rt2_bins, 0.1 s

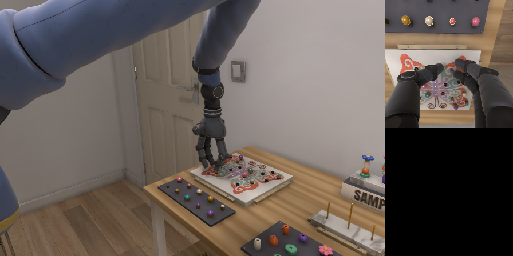R 676 -443 72, 0 1 -100, 47 88 1, 22, tips 0 -23 176, 15 21 178, -15 22 178. Camera -161 -796 512, 84 43 -32, 44 -89 -4

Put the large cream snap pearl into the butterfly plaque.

0 111 129 128 127 128 126 218 128 128 128 128 128 128 128 128 128
